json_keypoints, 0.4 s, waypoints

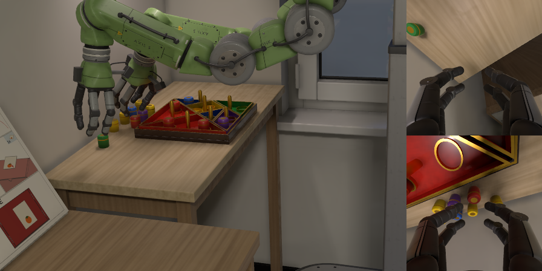R 622 8 800, 43 -17 -89, 38 93 0, 38, tips 18 -27 147, 18 27 147, -18 27 146, -18 -27 146. L 557 320 854, 11 13 -98, -78 62 0, 38, tips 18 27 147, 18 -27 146, -18 -27 146, -18 27 146. Base. Camera -202 1566 1340, 35 -87 -34, -94 -35 -6
{"right": {"points": [570.3, 28.9, 906.3, 611.1, -18.5, 799.8, 633.0, 35.4, 800.1], "thumb": [18.0, -27.3, 146.7], "index": [18.4, 26.9, 146.5], "middle": [-18.4, 26.7, 146.4], "ring": [-18.4, -26.7, 146.4]}, "left": {"points": [543.8, 303.9, 971.7, 534.6, 338.1, 853.4, 579.9, 301.9, 853.7], "thumb": [18.2, 27.0, 146.9], "index": [18.4, -27.0, 146.3], "middle": [-18.4, -26.5, 146.2], "ring": [-18.4, 26.9, 146.4]}, "base": [0.0, 0.0, 0.000]}

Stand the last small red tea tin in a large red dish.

{"right": {"points": [570.1, 28.2, 888.3, 613.3, -13.8, 781.8, 630.8, 30.6, 782.1], "thumb": [18.1, -24.8, 146.7], "index": [18.4, 23.6, 146.5], "middle": [-18.4, 24.6, 146.4], "ring": [-18.4, -24.6, 146.4]}, "left": {"points": [544.5, 303.5, 971.6, 534.1, 337.8, 853.4, 580.1, 301.7, 853.3], "thumb": [18.2, 27.0, 146.6], "index": [18.4, -27.9, 146.7], "middle": [-18.4, -26.9, 146.2], "ring": [-18.4, 27.0, 146.7]}, "base": [0.0, 0.3, 0.000]}
